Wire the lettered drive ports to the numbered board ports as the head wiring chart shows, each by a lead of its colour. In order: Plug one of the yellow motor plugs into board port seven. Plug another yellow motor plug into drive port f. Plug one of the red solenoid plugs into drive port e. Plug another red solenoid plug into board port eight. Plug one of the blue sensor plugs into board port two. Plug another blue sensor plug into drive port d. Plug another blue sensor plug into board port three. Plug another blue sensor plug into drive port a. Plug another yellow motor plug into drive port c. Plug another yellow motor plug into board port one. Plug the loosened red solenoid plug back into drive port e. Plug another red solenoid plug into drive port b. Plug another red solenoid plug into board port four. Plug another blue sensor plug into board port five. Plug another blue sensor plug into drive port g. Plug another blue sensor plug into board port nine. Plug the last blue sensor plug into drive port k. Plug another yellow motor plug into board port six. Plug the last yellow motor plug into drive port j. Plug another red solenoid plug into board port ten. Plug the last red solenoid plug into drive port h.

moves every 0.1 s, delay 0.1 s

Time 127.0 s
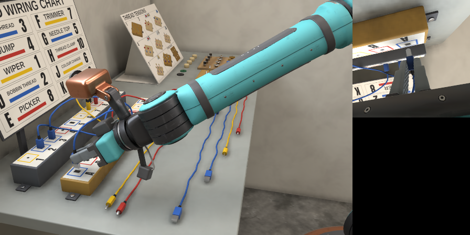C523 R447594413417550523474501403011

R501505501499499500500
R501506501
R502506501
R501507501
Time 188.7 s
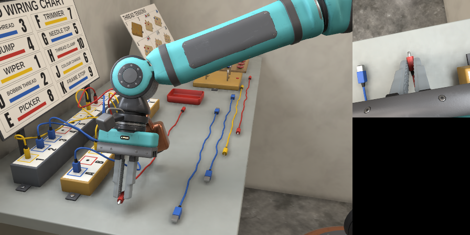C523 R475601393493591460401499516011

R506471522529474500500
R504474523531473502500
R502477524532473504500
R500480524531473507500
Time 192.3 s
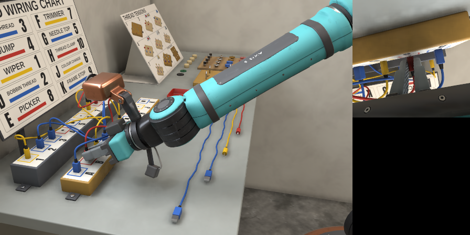C523 R450600425414547522475500403011

R501504501
R501500501
R501498501
hold
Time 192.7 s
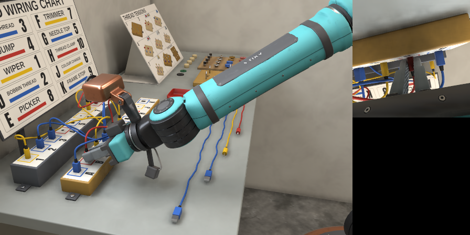C523 R450600425415547522475500403011

hold
hold
R501498501500500500517
hold
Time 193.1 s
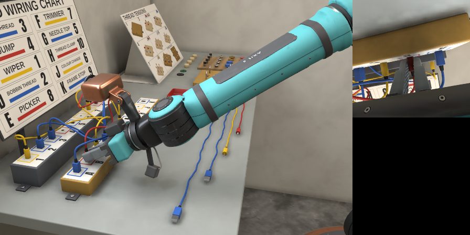C523 R450600425415548522475500403018

hold
R501498500
R502497500
R508492498
R517485497499500500494
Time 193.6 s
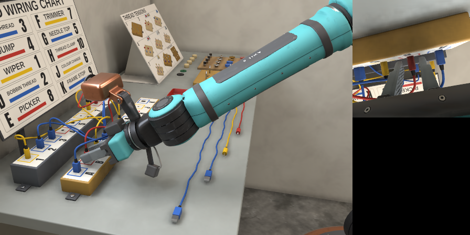C523 R451599425415548522475500403028

R529476496499499498500
R537470497499497495500
R538471500499495492500
R534475504498494491500
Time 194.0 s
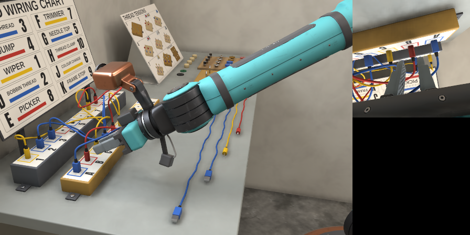C523 R461591423417552520477500403022

R530480506498493490500
R529481506498493489500
R529482508498492488500
R528484512498490486500
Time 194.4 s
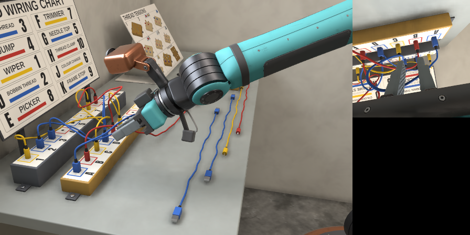C523 R470585425422561513483500401022

R528485516499488484500
R527486518499486483500
R529486524500484480500
R531485533501480475500
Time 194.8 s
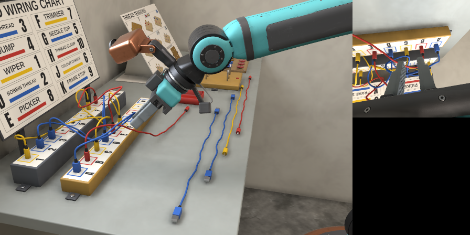C523 R480580432435576501499501400022

R532486543503475471500
R530488551505473469500
R527490556508471469500
R524493560510471470500
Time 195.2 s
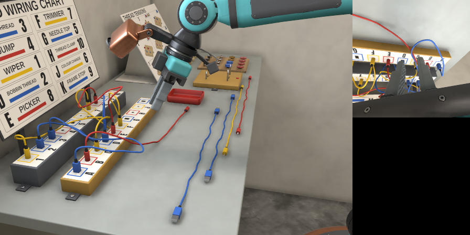C523 R490576447466593490529501404022

R521496563513471471500
R519498565516471472500
R516500567518471474500
R515502569520470476500
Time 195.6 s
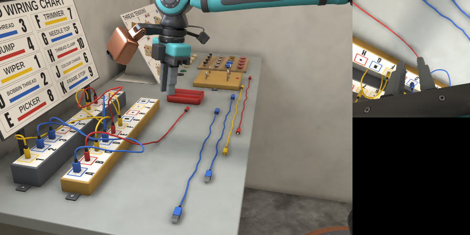C523 R497575468499600499560500420022

R513505570522470479500
R512507569523470481500
R511509566523471484500
R510511560522474487500
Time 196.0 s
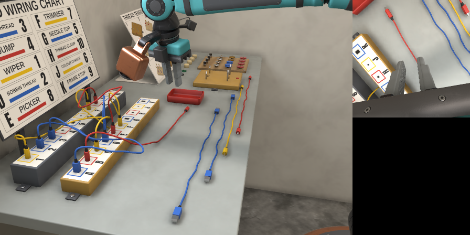C523 R501578491516595526584500446022

R508512550518479491500
R507513538514484494500
R505511526510490497500
hold
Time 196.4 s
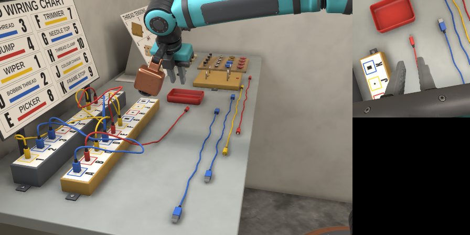C523 R504582505517588544594499465022

hold
R500500501501499500500
hold
hold
R502505502
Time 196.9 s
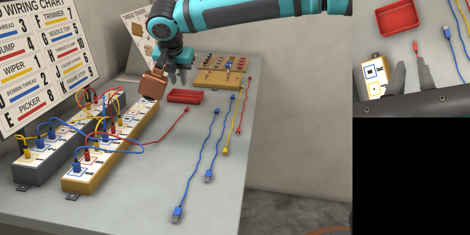C523 R504583506517587547594500467022

R504512504
R506519507
R508523509
R510525514
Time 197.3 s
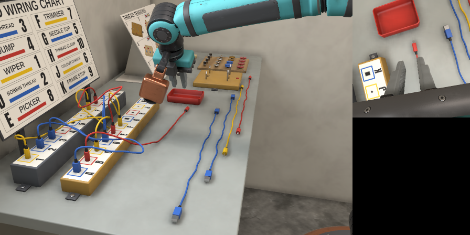C523 R505586507517587547594500467022

R512526518500499500500
R512527521
R511528520500498500500
R509528515
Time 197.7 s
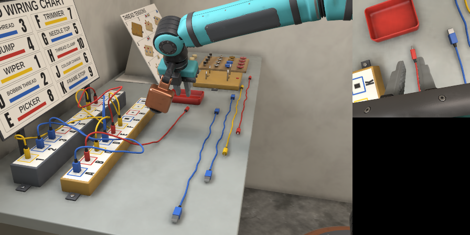C523 R508596513517587547594500467022

R506526510
R503524504
R502520502
R501516500
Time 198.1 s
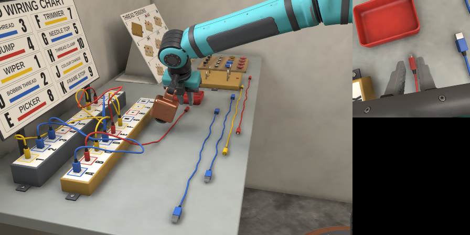C523 R510606517516587547595500468022

R501512500
hold
hold
R501500499
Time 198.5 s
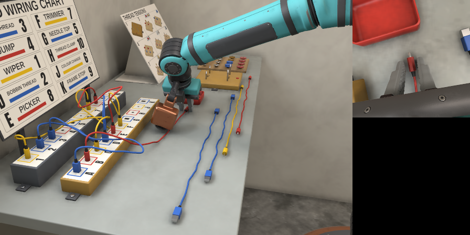C523 R510610517516587547595500468022

R501500499500500500478
hold
hold
R502500499500500500500
hold
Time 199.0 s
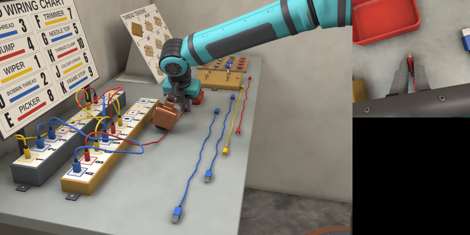C523 R510610517516587547595500468011

hold
R501500500
R501498500
R501490500
R500479499500501500500
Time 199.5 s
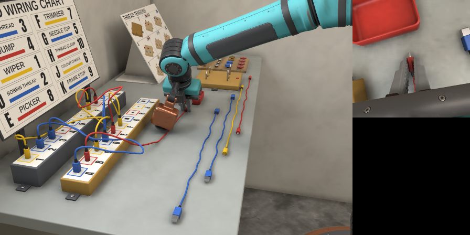C523 R510610517516587547595500468011

R497465494498504501500
R493454488495508502500
R487446478489515505500
R481441468485521508500
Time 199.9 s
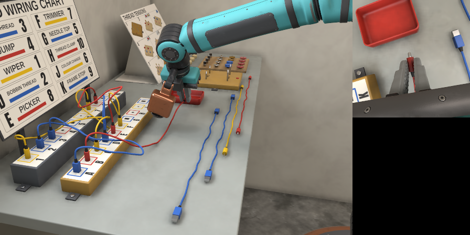C523 R508596514517589541592500461011

R475442458481526511500
R471446452479530513500
R468452449479531516500
R466458448480532519500
